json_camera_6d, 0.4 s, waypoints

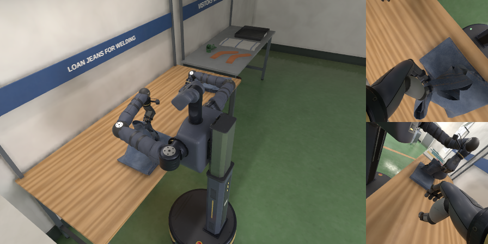R 16 -154 1803, -9 89 45, -53 34 -78, 46, tips 15 16 124, 21 77 125, 4 77 126, -12 78 122, -27 79 109. L -239 9 1581, -28 95 14, -45 0 -89, 2, tips 14 -29 123, 21 -46 124, 3 -47 125, -13 -47 122, -28 -49 110. Base. Camera 1184, -4 -77 -63
{"right": {"position": [0.016, -0.154, 1.803], "rotation": [0.844, 0.311, -0.437, -0.528, 0.337, -0.779], "gripper": 0.046, "thumb": [0.015, 0.016, 0.124], "index": [0.021, 0.077, 0.125], "middle": [0.004, 0.077, 0.126], "ring": [-0.012, 0.078, 0.122], "little": [-0.027, 0.079, 0.109]}, "left": {"position": [-0.239, 0.009, 1.581], "rotation": [0.846, 0.312, -0.432, -0.453, -0.004, -0.891], "gripper": 0.002, "thumb": [0.014, -0.029, 0.123], "index": [0.021, -0.046, 0.124], "middle": [0.003, -0.047, 0.125], "ring": [-0.013, -0.047, 0.122], "little": [-0.028, -0.049, 0.110]}, "base": [0.000, 0.000, 0.000]}

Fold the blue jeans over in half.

{"right": {"position": [0.016, -0.154, 1.802], "rotation": [0.844, 0.311, -0.437, -0.528, 0.338, -0.779], "gripper": 0.046, "thumb": [0.015, 0.016, 0.125], "index": [0.021, 0.078, 0.125], "middle": [0.004, 0.078, 0.125], "ring": [-0.012, 0.078, 0.122], "little": [-0.027, 0.079, 0.109]}, "left": {"position": [-0.233, 0.013, 1.593], "rotation": [0.846, 0.308, -0.435, -0.447, -0.035, -0.894], "gripper": 0.000, "thumb": [0.019, -0.061, 0.109], "index": [0.018, -0.028, 0.115], "middle": [0.005, -0.037, 0.120], "ring": [-0.013, -0.047, 0.122], "little": [-0.028, -0.050, 0.110]}, "base": [0.000, 0.000, 0.000]}
